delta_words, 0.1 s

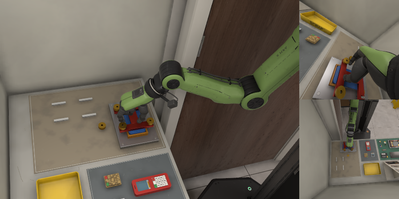R 30 825 638, 0 100 0, -99 0 -10, 23, tips 15 21 124, 14 74 125, 6 44 74, -10 40 66. Base. Camera 1706, 8 74 66, 99 -11 0

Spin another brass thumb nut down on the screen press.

R right 10 down 1 near 6 ccw 1 close 2t500500500i501495499m500500500r500500500 B500500500
